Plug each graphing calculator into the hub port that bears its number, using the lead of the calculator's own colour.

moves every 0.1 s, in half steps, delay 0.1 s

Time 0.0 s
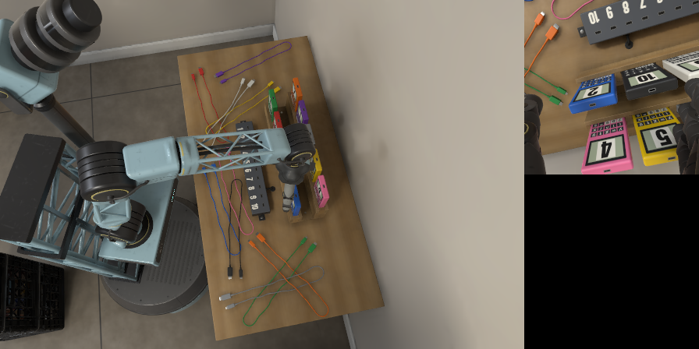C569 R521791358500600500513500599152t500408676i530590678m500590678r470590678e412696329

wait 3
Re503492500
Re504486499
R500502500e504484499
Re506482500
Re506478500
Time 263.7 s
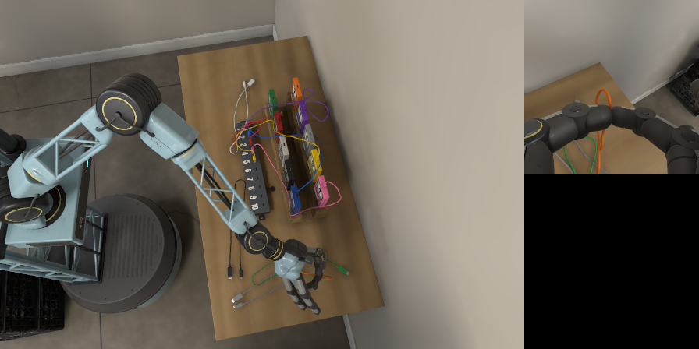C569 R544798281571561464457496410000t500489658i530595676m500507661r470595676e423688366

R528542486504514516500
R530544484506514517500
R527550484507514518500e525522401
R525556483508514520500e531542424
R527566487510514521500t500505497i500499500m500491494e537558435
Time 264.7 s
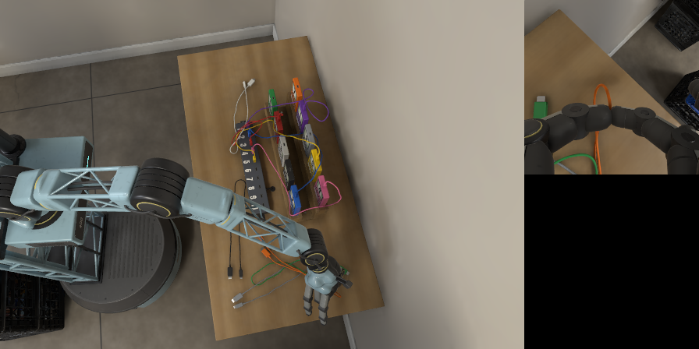C569 R558832272530587461438487423000t500488658i530594676m500507661r470595676e440713322

R508558494507502518500t500503498m500493496
R504540499504502513500i500504498m500494496r500503499
R501524499500502508500i500507497r500506497
R500512500i500508496r500507497
Ri500506497r500506497
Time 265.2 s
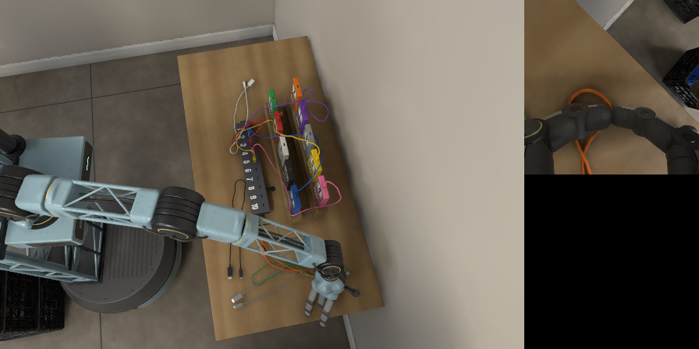C569 R559847271515593466437482424000t500488658i530597675m500507661r470597675e446735316

Ri500504498r500504498
Ri500503499r500503498
Ri500502499
R496494496501502501500
R489490489503508503500
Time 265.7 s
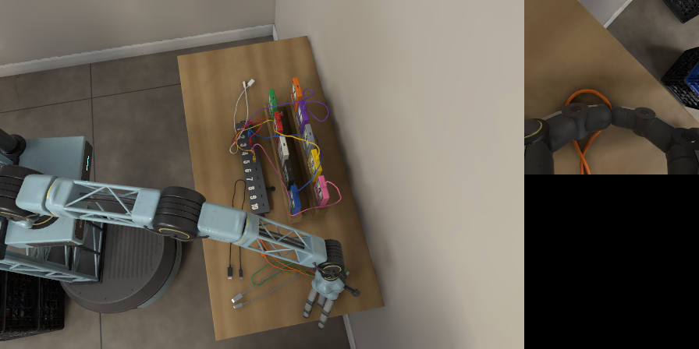C569 R559847271514593465437481424000t500488658i530604671m500507661r470604671e446735316

R476488479504516507500
R463488469507524510500
R453492465510528510500m500493496
R449500463510530510500i500497502m500492495r500497502
R453506473510528510500t500504498i500494503r500494503
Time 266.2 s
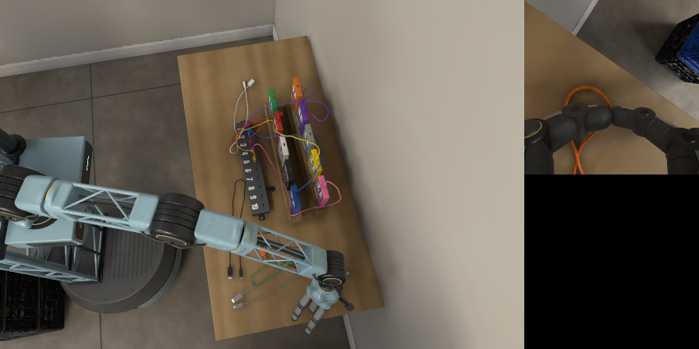C569 R550845264502595470425481437000t500488658i530605671m500507661r470605671e445735311

R460512480508526508500t500505497i500493503m500491494r500493504
R470512487506518506500i500494503m500490494r500494503
R483514494504508504500t500506496i500496502m500489493r500496502
R493510499503502503500t500505497m500491494r500497501
Rt500503498i500498501m500493496r500498501
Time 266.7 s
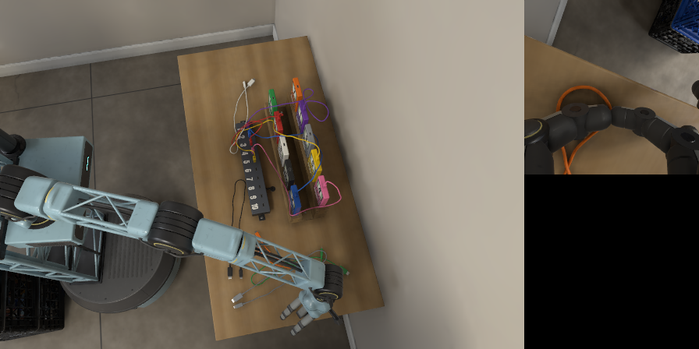C569 R542848260492597476416481449000t500488658i530596675m500507661r470596675e444737307

Ri500502499m500494496r500502499
Ri500505497r500506497
Ri500507497r500507497
Rt500501499i500509495m500497497r500509495
Rt500496499i500514491m500505498r500515491
Rt500492500i500516489m500510499r500516489
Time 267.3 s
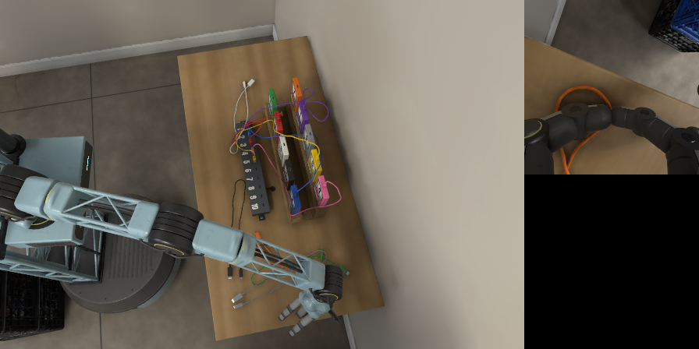C569 R541848260492597476416481449000t500488658i530603672m500507661r470603672e444737306

Rt500491501i500515490m500511500r500516489
Rt500494500i500510493r500512491
Rt500497500i500507494
hold
R500498500
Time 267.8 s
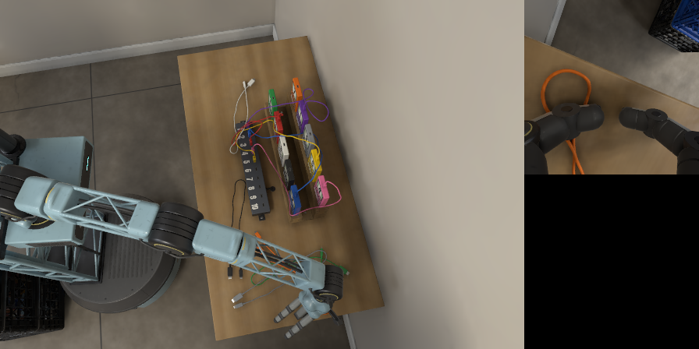C569 R541848260492597476416481449015t500480658i530622659m500518660r470624658e444737306

R500492500i500501499
R500486500e497492492
R500476500
R499468499
R497456506
